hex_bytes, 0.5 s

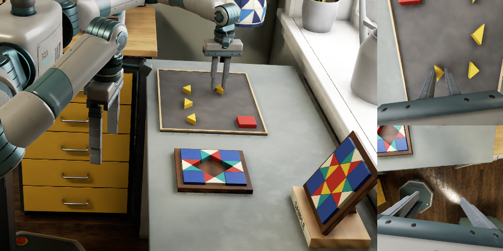R -133 739 1233, 0 100 0, -16 0 -99, 128. L 179 930 1997, 0 100 0, -99 0 -17, 27. Camera 967, 4 48 88, 100 -8 0

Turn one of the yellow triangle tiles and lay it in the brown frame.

800800800800800800000C919246C98037F04FAD4E
